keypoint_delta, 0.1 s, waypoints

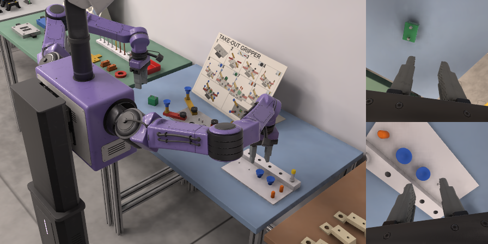R 281 1001 1261, -1 100 0, -99 -1 -12, 42. L -168 967 1726, 1 100 0, -41 1 -91, 40. Base. Camera 1938, 1 56 83, 100 -1 0

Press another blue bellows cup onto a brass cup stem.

R505527493504500500504501500 L498500501503499498502500498 B500500500
